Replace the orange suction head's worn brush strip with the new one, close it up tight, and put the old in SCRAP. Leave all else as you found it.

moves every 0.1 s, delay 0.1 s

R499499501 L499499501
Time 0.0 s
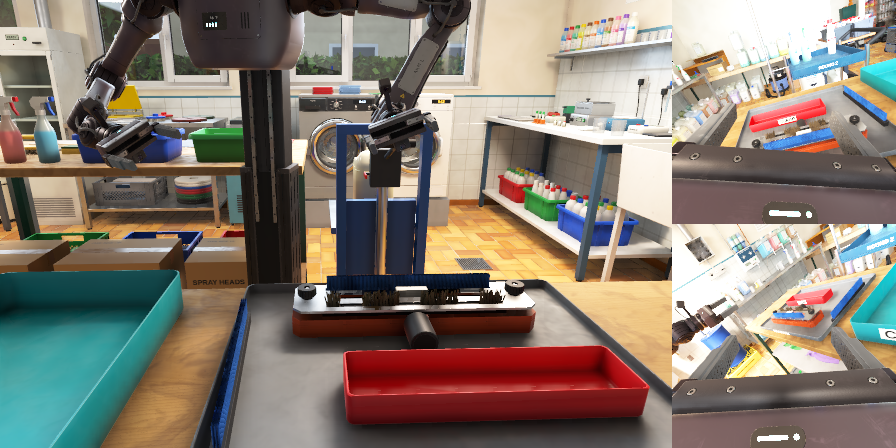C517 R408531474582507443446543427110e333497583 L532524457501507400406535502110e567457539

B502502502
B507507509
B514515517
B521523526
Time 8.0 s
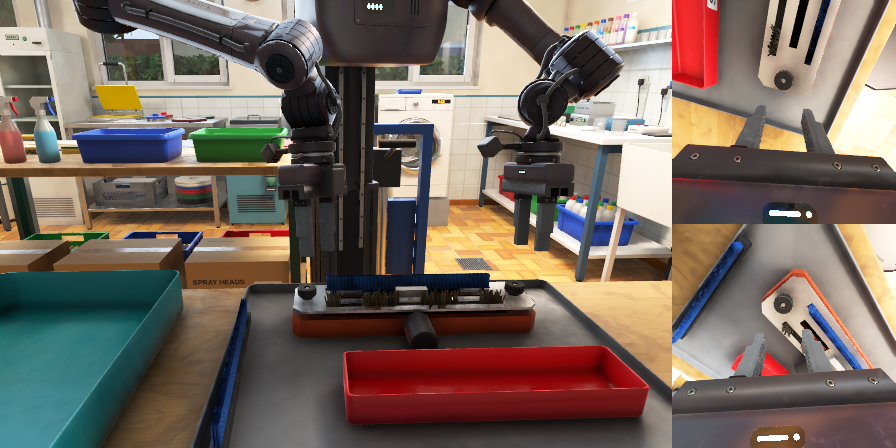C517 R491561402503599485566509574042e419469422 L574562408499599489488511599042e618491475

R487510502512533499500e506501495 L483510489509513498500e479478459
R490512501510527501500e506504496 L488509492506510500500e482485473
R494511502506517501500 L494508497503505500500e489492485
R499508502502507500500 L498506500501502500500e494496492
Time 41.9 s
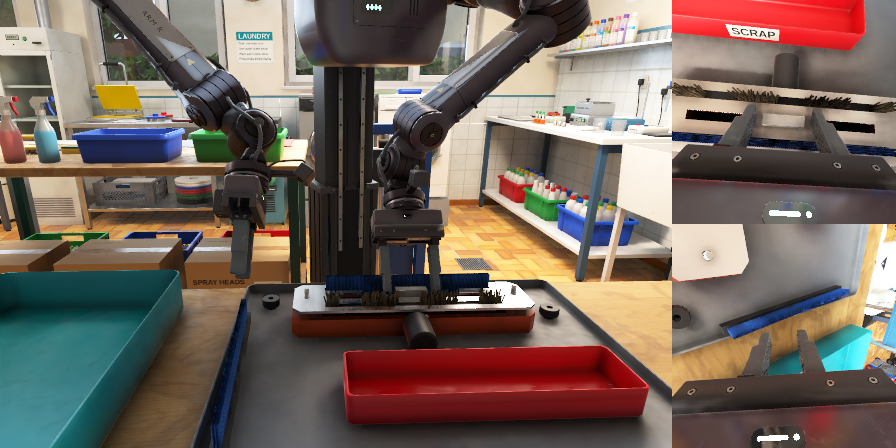C517 R466564390498583444505444417030e406453433 L529577403503579439400500496064e589471445

L501499501499500500460
L501499501499500500460
L500499501500500500460
hold
L501500501500500500460
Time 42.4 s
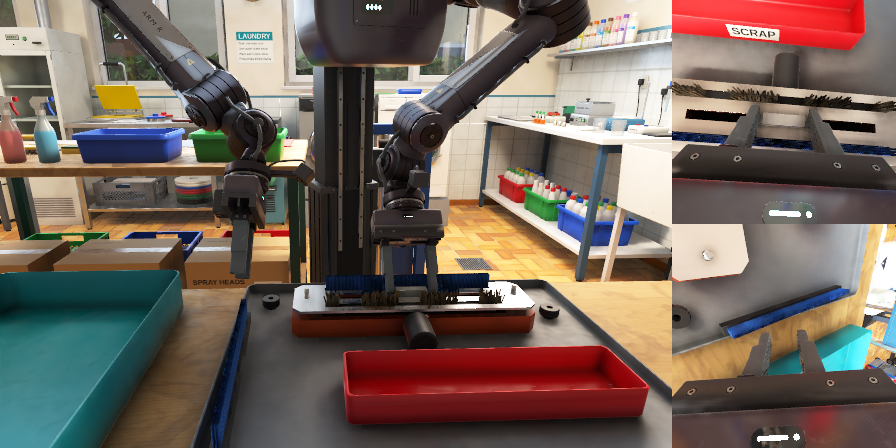C517 R466564390498583444505444417030e406453433 L530577403503579439400500496049e589471445

L501500501500500500490
L501499501500500500490
L501499501500500500490
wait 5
L500497501
L500493501
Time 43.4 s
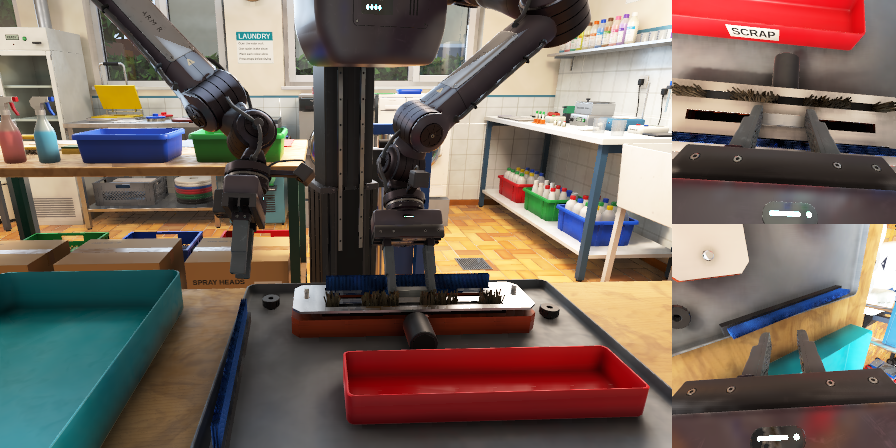C517 R466564390498583444505444417030e406453433 L530577402503579439400500496049e589471445

L501487501
L501483502
L500480502
L501481501
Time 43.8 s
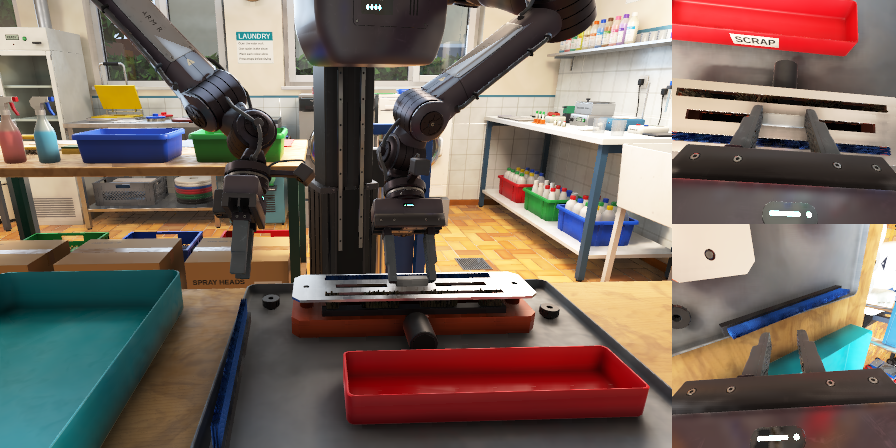C517 R466564390498583444505444417030e406453433 L530570403503579439400500496049e592468445

L500486501
L500491501
hold
L501498501
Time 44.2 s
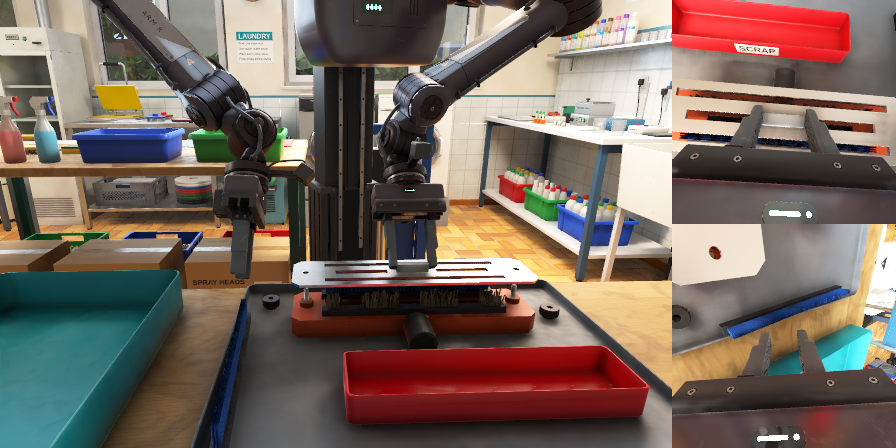C517 R466564390498583444505444417030e406453433 L530566402503579439400500496049e593467445

hold
hold
L508498502
L517498502
R502499502 L530498502
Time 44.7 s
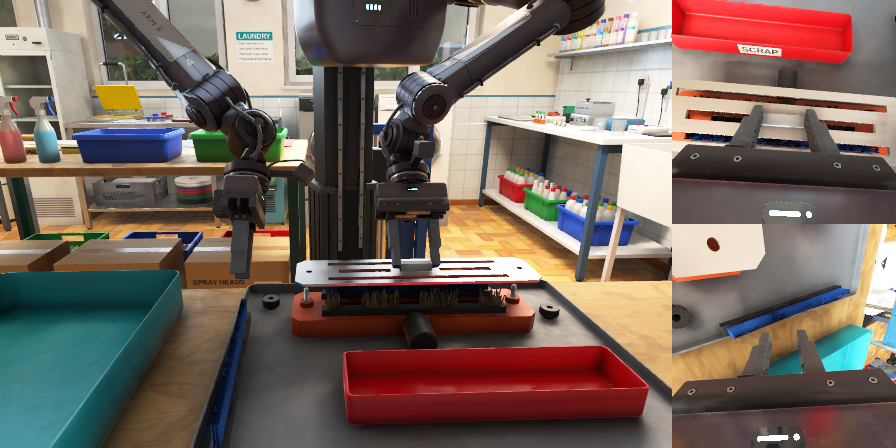C517 R466564390498583444505444417030e406453433 L533566403503579439400500496049e596465446

R505499502501500499500 L541497503
R515500503503499497500 L548496503e533478509
R527501503506498494500 L550497503e541487518
R539502504509498491500 L551497503e547495527
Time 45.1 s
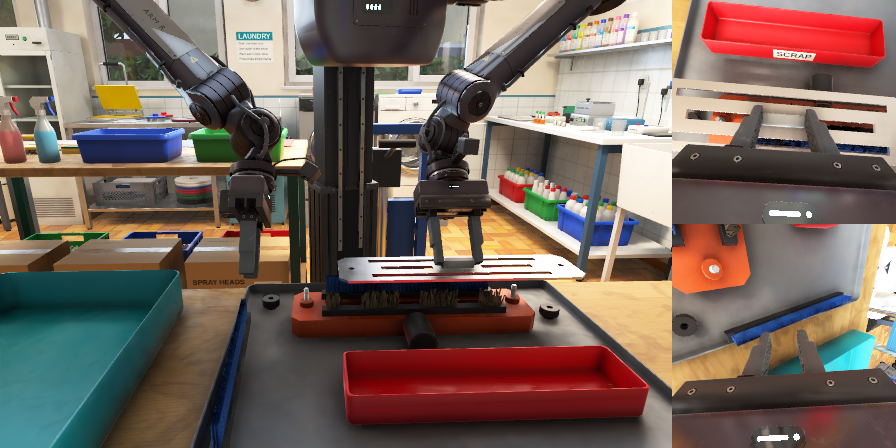C517 R472565391503585448503448415030e408454431 L552565403503579439400500496049e611457451

R548502506511497489500 L551497503e546499533
R553502507512496488500 L551497502e544501538
R553502507513496487500 L550497503e540502541
R552501507513496487500 L550496503e536504545
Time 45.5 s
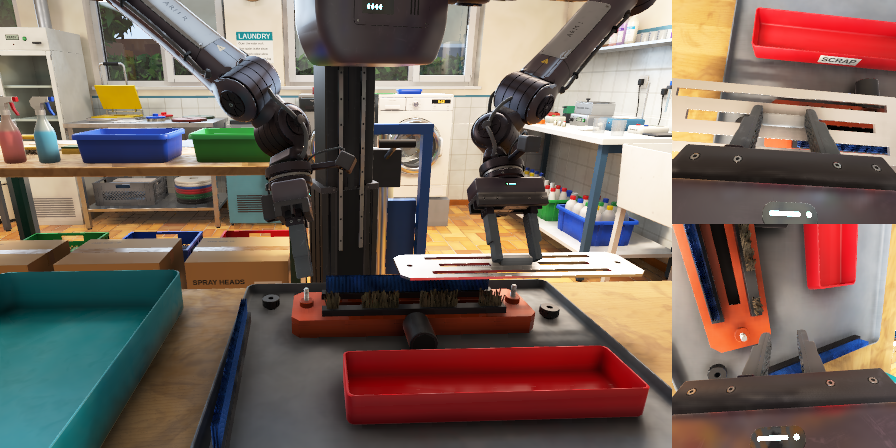C517 R495566393521591465500464407030e416457421 L575564404503579439400500496049e631457467

R553500507512496487500 L550496503e531506547
R553501507512496487500 L550497503e526507548
R553501507512496487500 L551497502e519503541
R553500506512496487500 L551497502
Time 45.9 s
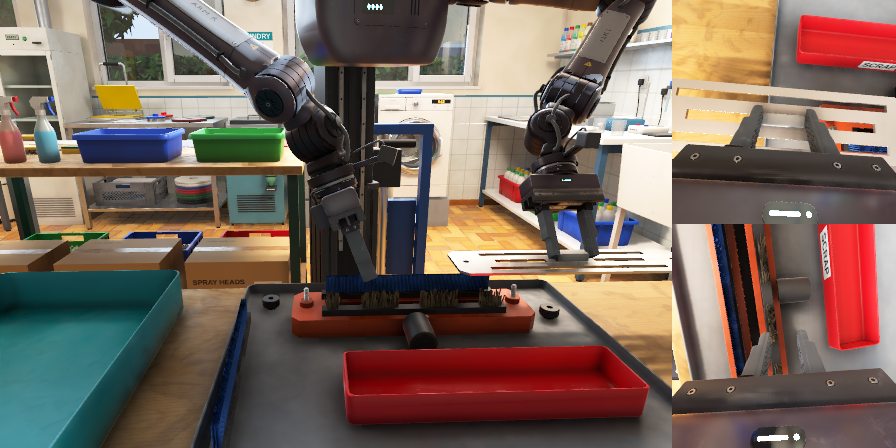C517 R518567396541590484500482402030e427461413 L597563405502579439400500496049e642459488

R552500506512497487500 L548496502e510496527
R545501505510497488500 L541497502e507499523
R535503505508497490500 L532498503e504500516
R521503503505498494500 L519497502e502498507
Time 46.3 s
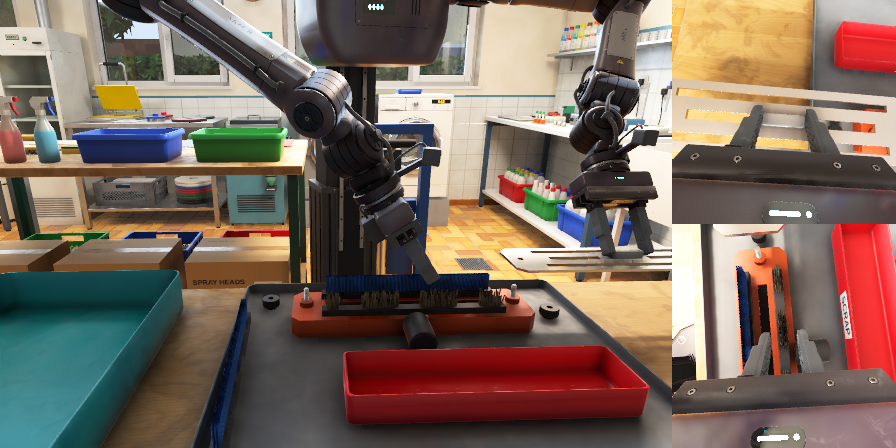C517 R539568398556583500503498400030e438467408 L616562406502579439400500496049e646457498

R510503502502499497500 L507498501
hold
L499498501
L499498501
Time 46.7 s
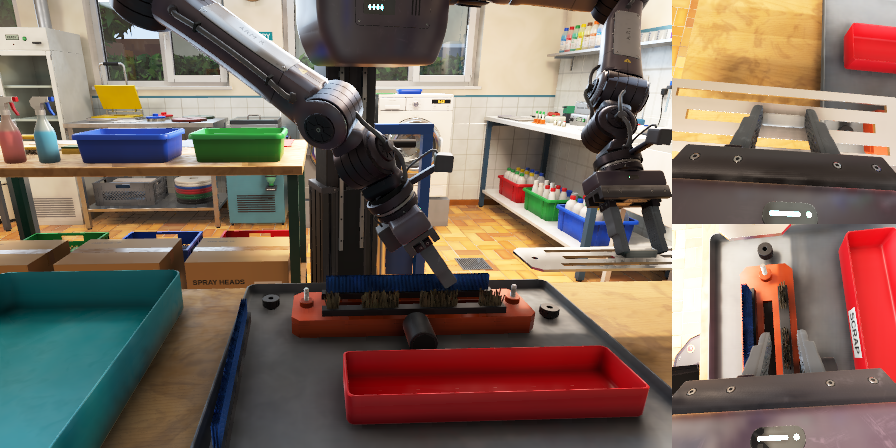C517 R541569398558581502504500400030e440468408 L618562406502579439400500496049e646457499

hold
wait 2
R499500500
R498500499 L498499501
hold
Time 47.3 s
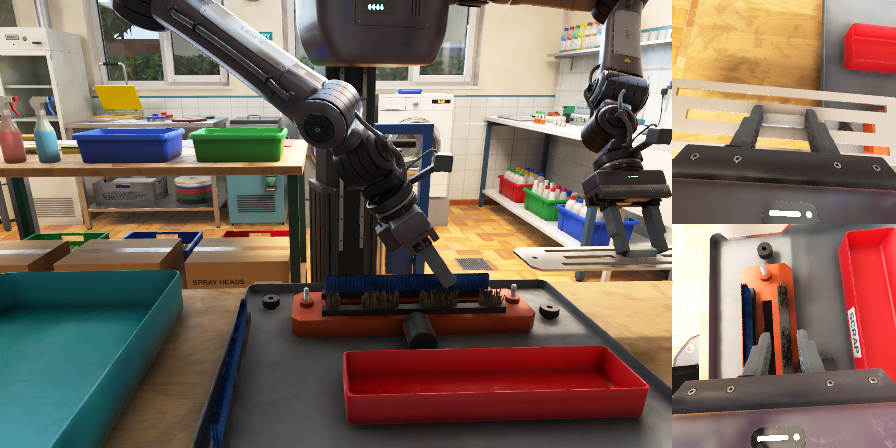C517 R541569398558582502504500400030e440468408 L618562406503579439400500496049e646457499

hold
hold
R499503501500500500497
R499507502
R499513502
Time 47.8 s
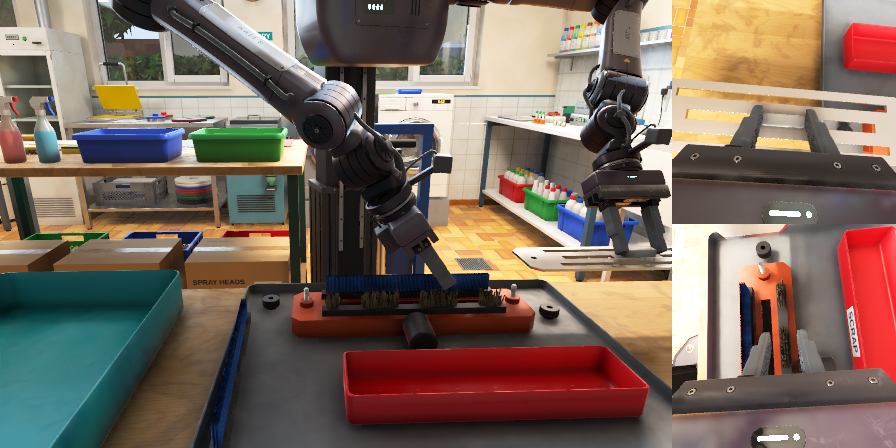C517 R541570398558582502504500400030e440469408 L618562406502579439400500496049e646457499

R499517501
R499519501
R499517501
R499513501
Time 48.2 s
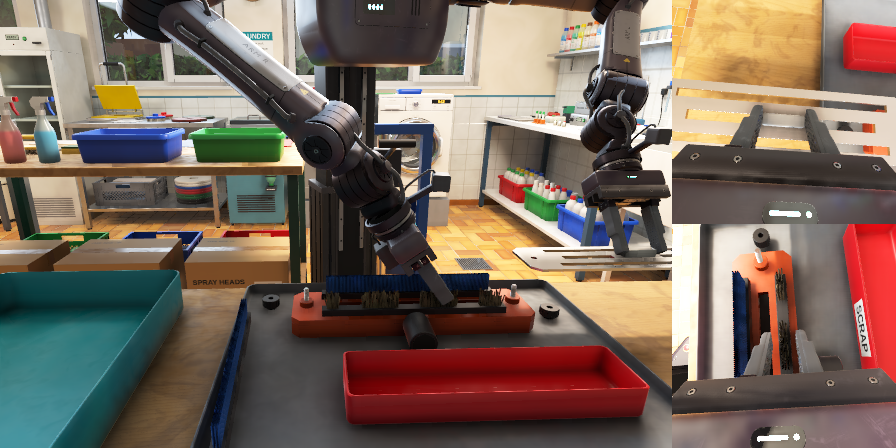C517 R541577398558582502504500400027e443473408 L618562406503579439400500496049e646457499

R499507501
R499503501
hold
hold
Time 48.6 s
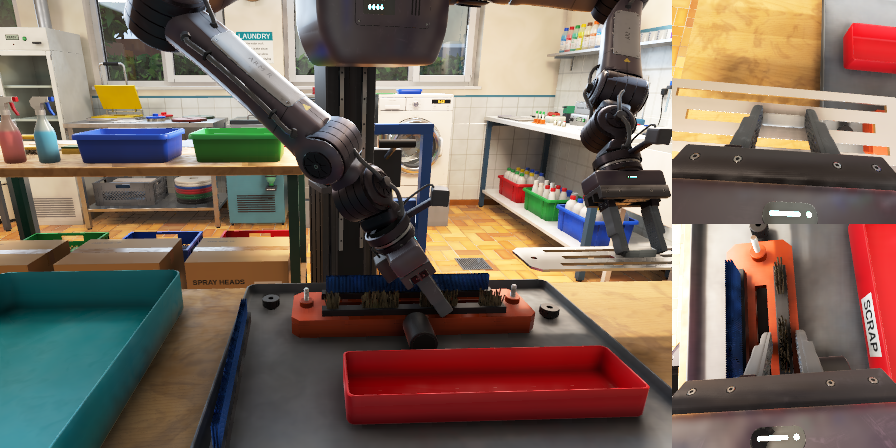C517 R541581398558582502504500400027e444475409 L618562406502579439400500496049e646457499

R499499501500500499473
hold
hold
hold
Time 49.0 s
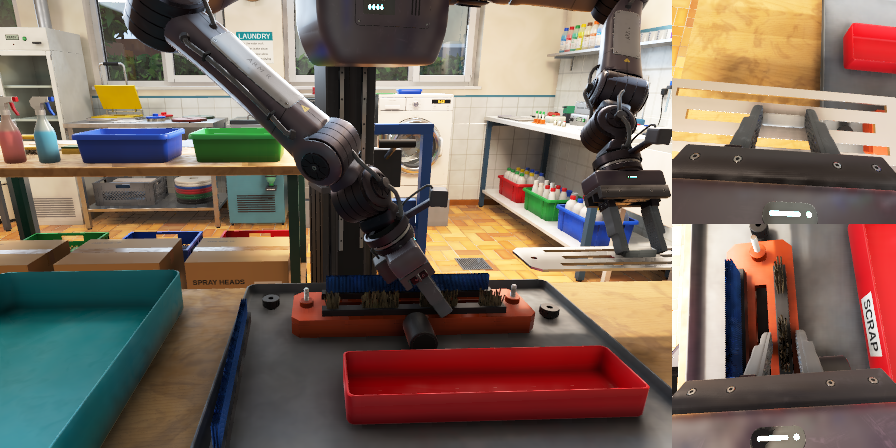C517 R541581398558581502504500400027e443475409 L618562406503579439400500496049e646457499

hold
hold
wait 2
R500496500
R500492500
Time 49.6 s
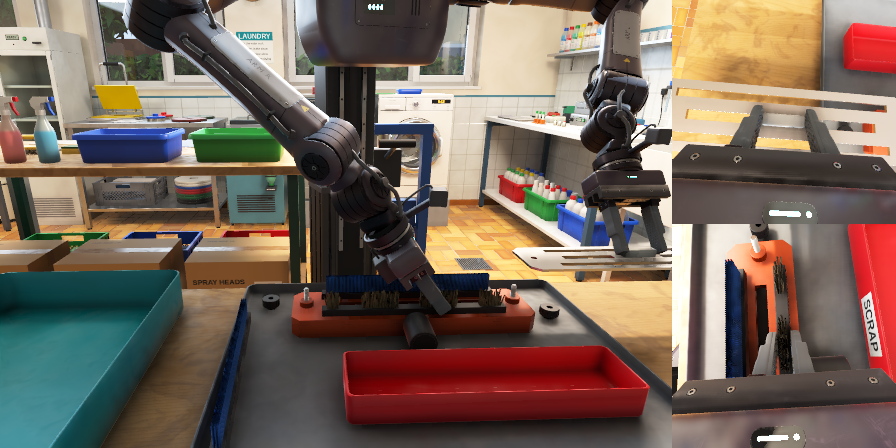C517 R541581398558581502504500400015e443475409 L618562406503579439400500496049e646457499

R499484500
R500478499500500500500
R503476491
R508478481
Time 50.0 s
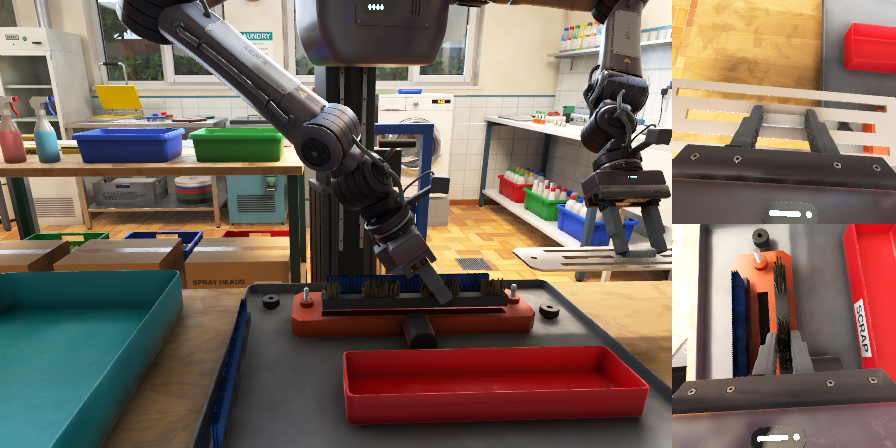C517 R541573397558581502504500400015e441470408 L618562406502579439400500496049e646457499

R513486468
R517495459
R519498453500499500500
R519499453
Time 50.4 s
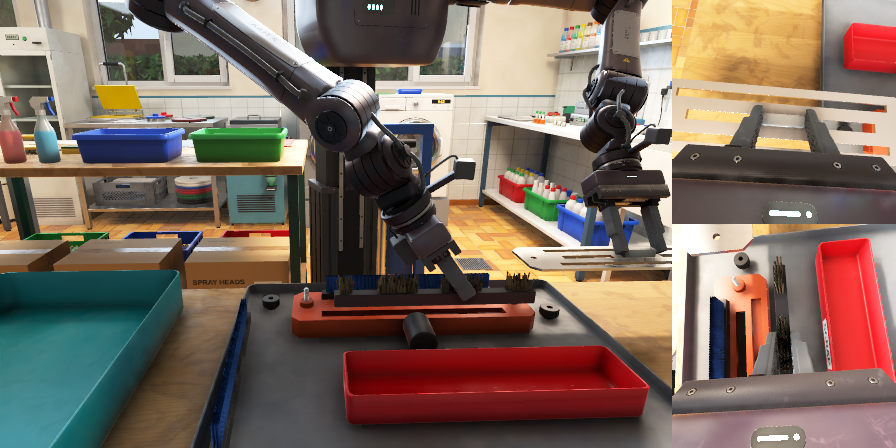C517 R548569382558581503504500400015e451469404 L618562406503579439400500496049e646457499

R518501456
R515504463
R509506475499500500500
R504507488
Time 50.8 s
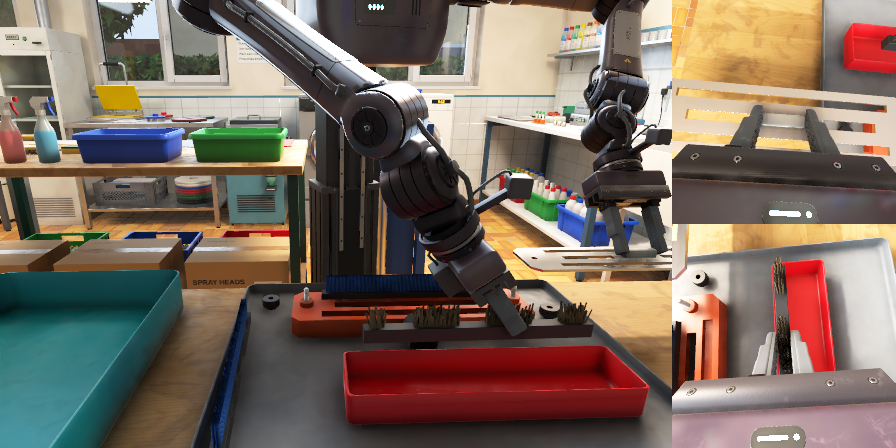C517 R556570363558581504505501400015e467471402 L618562406502579439400500496049e646457499

R500504496
hold
hold
hold
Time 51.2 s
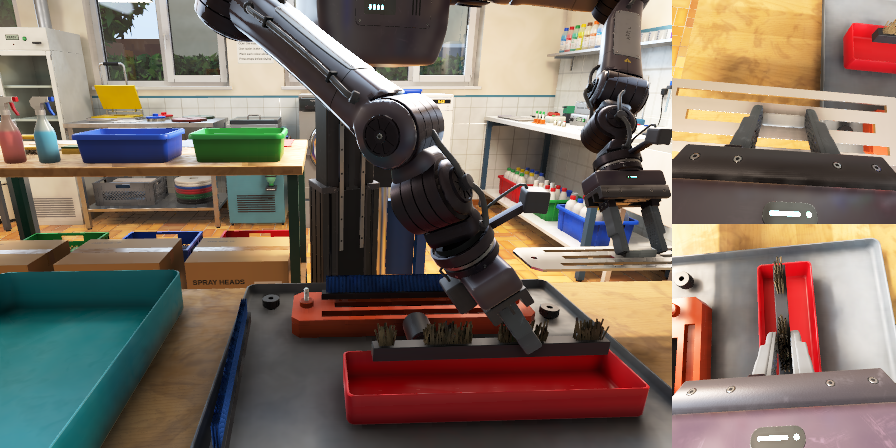C517 R557572361558581503505500400015e469472403 L618562406502579439400500496049e646457499

R502499500
R505500500
R508503500
R509508499500501500500
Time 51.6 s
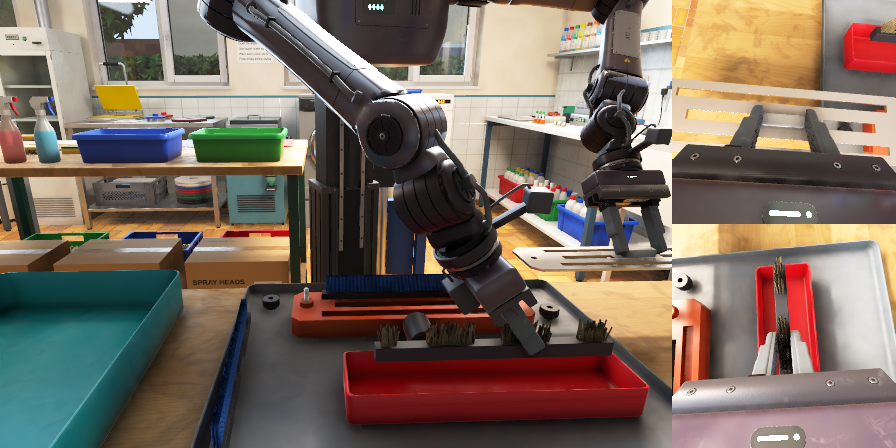C517 R558572361558581503505500400015e472473403 L618562406503579439400500496049e646457499

R506516499
R502522500
R500521502
R499517501
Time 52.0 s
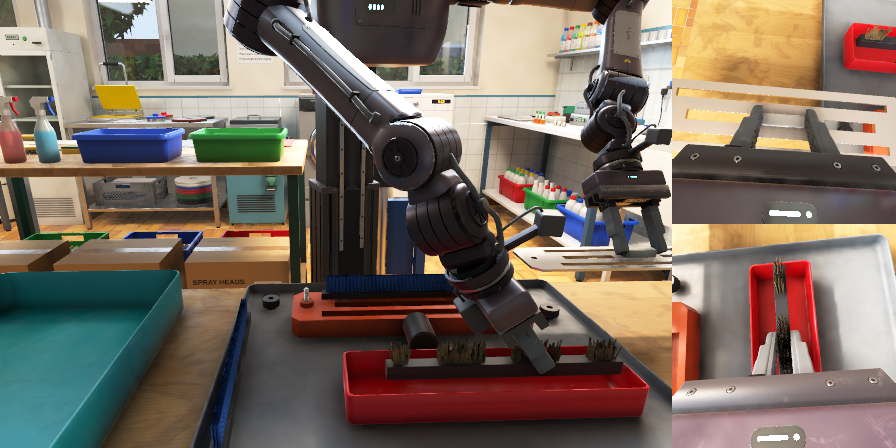C517 R561581360558581503504500400015e480479407 L618562406502579439400500496049e646457499

R498510501
R498504502
R498500501
hold
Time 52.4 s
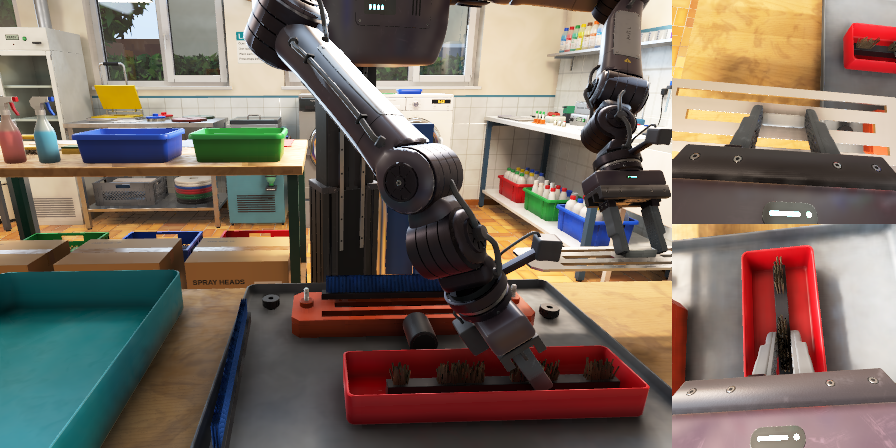C517 R561585360558581503504500400015e483481408 L618562406502579439400500496049e646457499

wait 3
R498498502
R498498503
hold
R498498502
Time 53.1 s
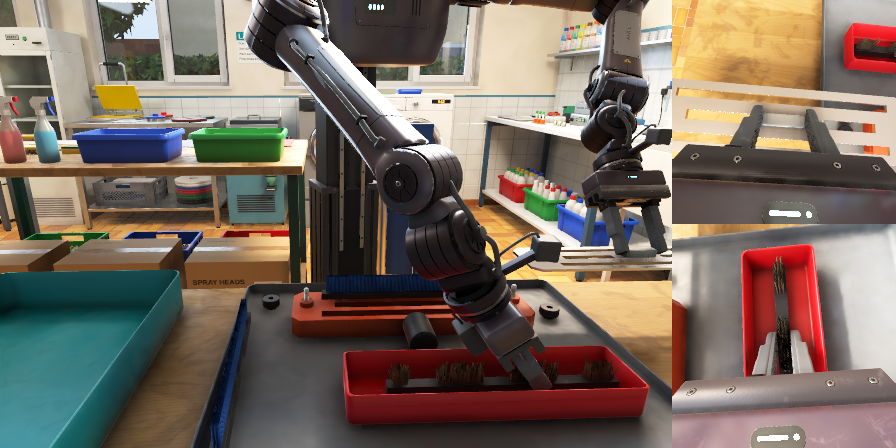C517 R561585360558581503504500400015e482481408 L618562406502579439400500496049e646457499

hold
hold
R498498501500500500511
hold
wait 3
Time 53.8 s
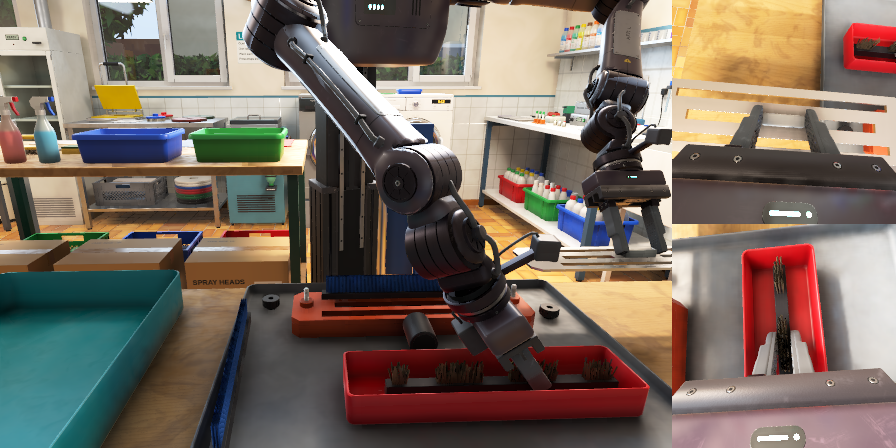C517 R561585360558581503504500400016e482481408 L618562406502579439400500496049e646457499

hold
R498495502
R498488502
R497477501500501500500
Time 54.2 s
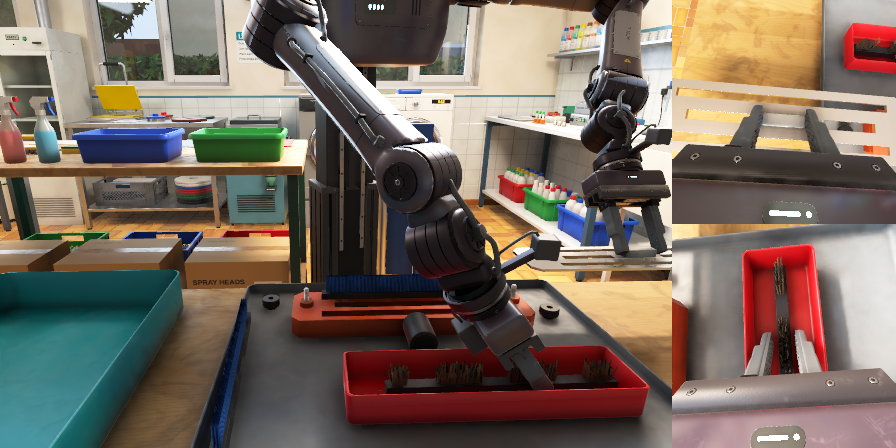C517 R561584360558581503504500400026e480479407 L618562406502579439400500496049e646457499

R494467501500502500500
R486466501501506502495
R473475500502511504500
R460485499503517506500
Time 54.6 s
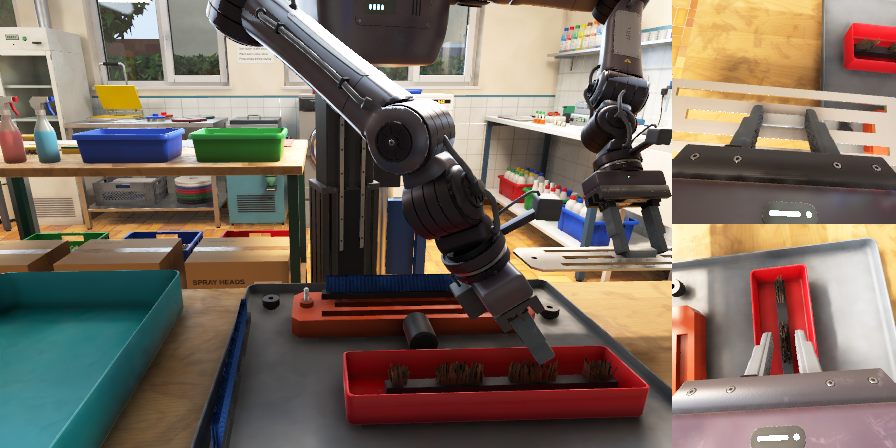C517 R557571360556583499497501400026e466471402 L618562406502579439400500496049e646457499

R450495499503522507500
R446499498502525506500
R445501498502526505500
R445500497501526505500
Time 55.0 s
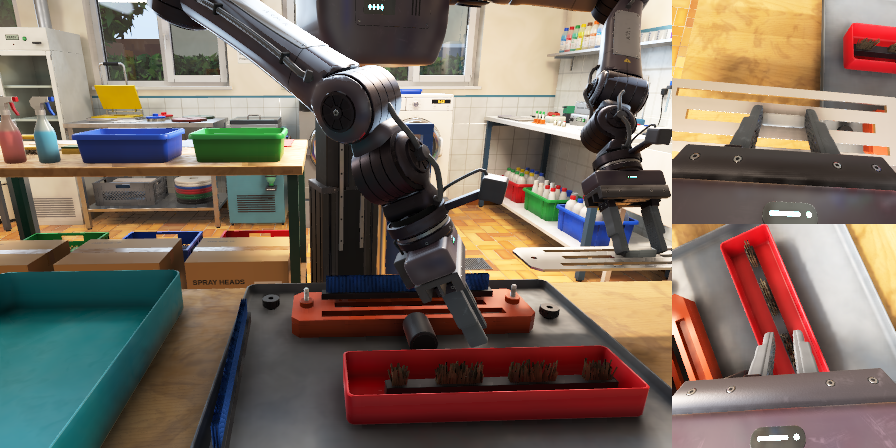C517 R535569359545588484463502407021e446468405 L618562406502579439400500496049e646457499

R445500498500526504500
R445500498498526502500
R445500498497526502500
R445500498497526501500e473493515
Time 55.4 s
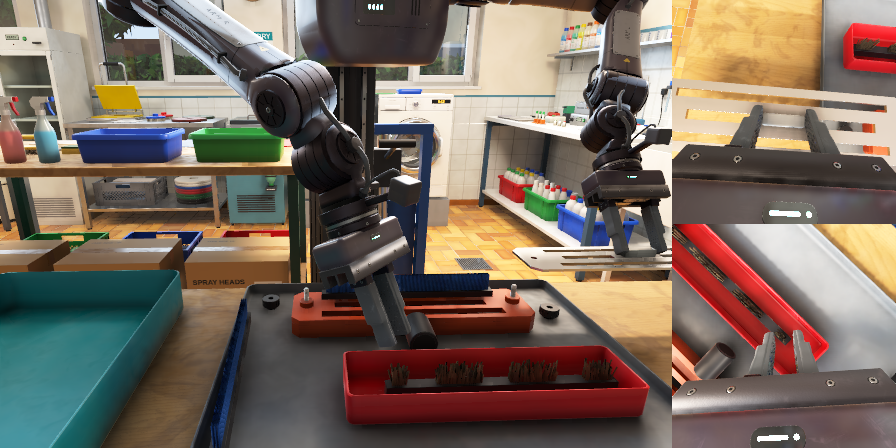C517 R511569357531589468430499429021e430467412 L618562406503579439400500496049e646457499

R445499497496526499500
R445499497494526498500
R446499498493526497500
R449500499493524496500
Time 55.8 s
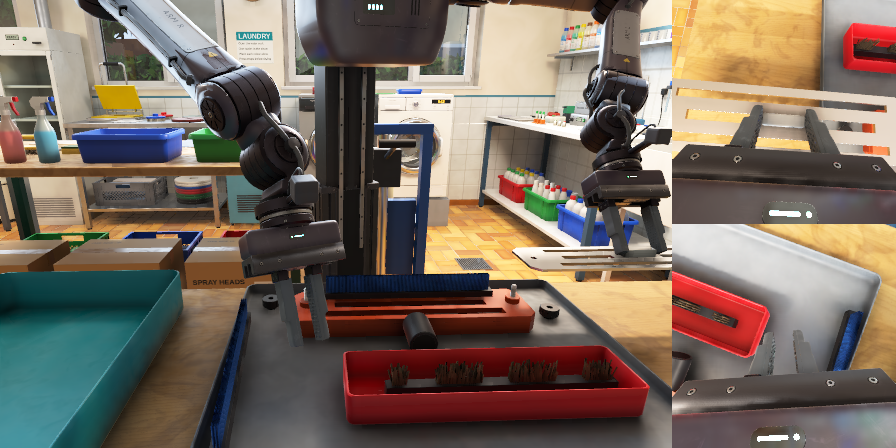C517 R487569356516586452407497463021e418464421 L618562406503579439400500496049e646457499

R456502499494520496500
R467505499495514497500
R482506500497508499500
R493505500498504500500
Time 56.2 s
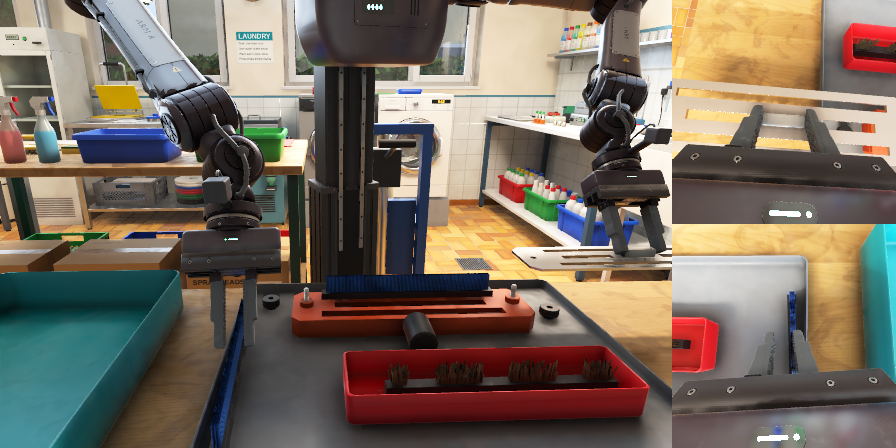C517 R469570355507581442401500489021e414463425 L617562406503579439400500496049e646457499

R498502500499501500500
L500499501
hold
hold
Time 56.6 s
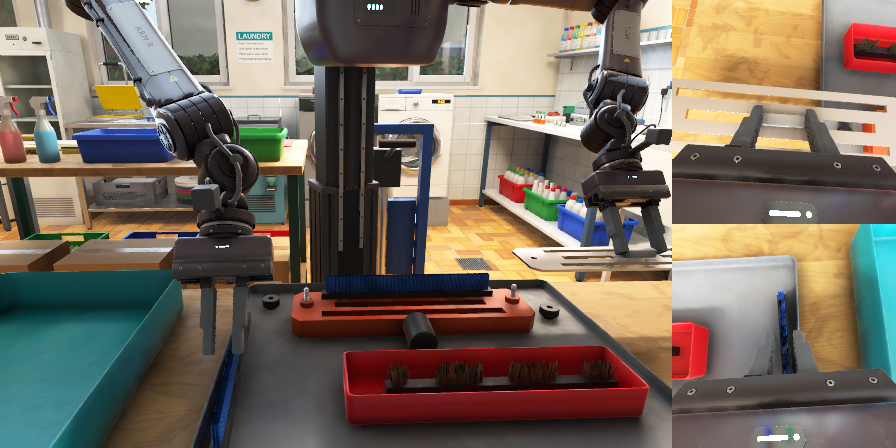C517 R468571354505581441400500491021e414463425 L617562406503579439400500496049e646457499

hold
R501499501
R502499501
R502499500
hold
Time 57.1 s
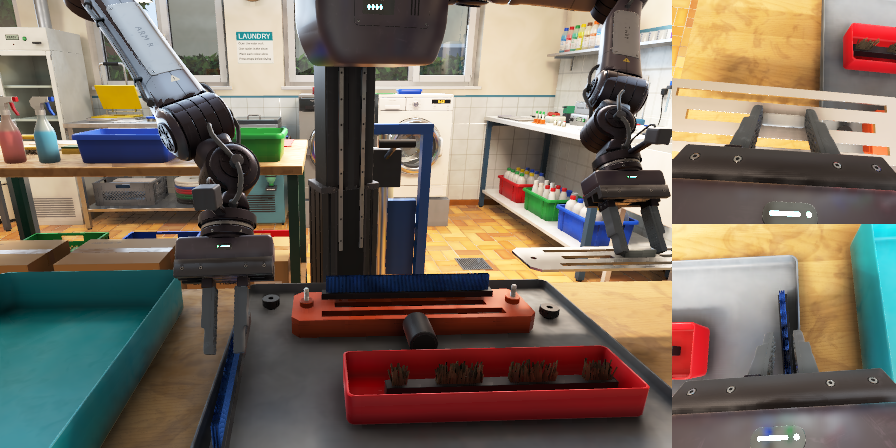C517 R469571354505581441400500491021e414464425 L617562406503579439400500496049e646457499

hold
hold
R500503502
R499507501
R499513501
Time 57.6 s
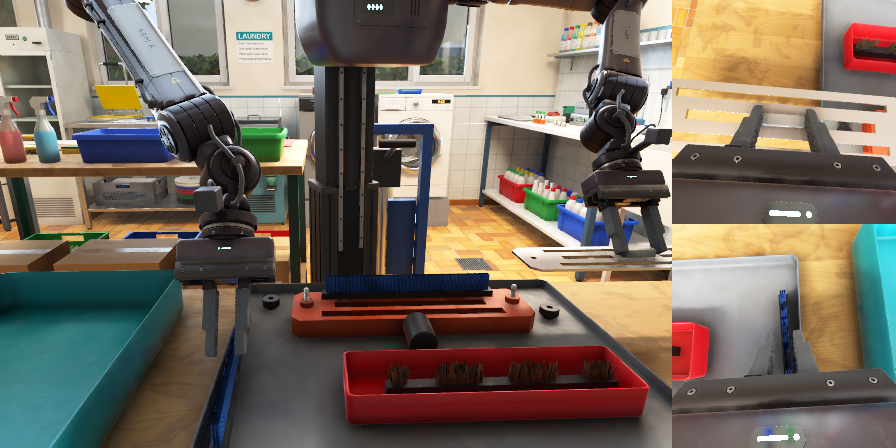C517 R469573354506581441400500490021e415464425 L617562406503579439400500496049e646457499

R498517501
R499518501
R500516500
R500512501
